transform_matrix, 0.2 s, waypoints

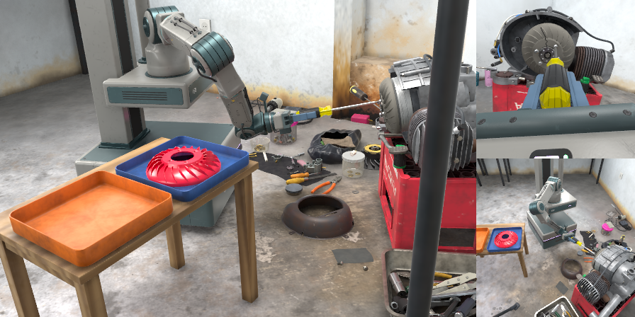R 561 -54 393, 98 12 18, 8 -97 24, 31. Base. Camera 746 -1589 952, -25 87 -42, 97 25 -6
matrix: -0.200 0.079 0.977 0.561 0.222 -0.967 0.124 -0.054 0.954 0.242 0.176 0.393; gripper: 0.031
base: 0.000 0.000 0.000

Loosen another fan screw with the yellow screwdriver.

matrix: -0.214 -0.026 0.976 0.563 0.655 -0.745 0.124 -0.055 0.724 0.666 0.176 0.395; gripper: 0.021
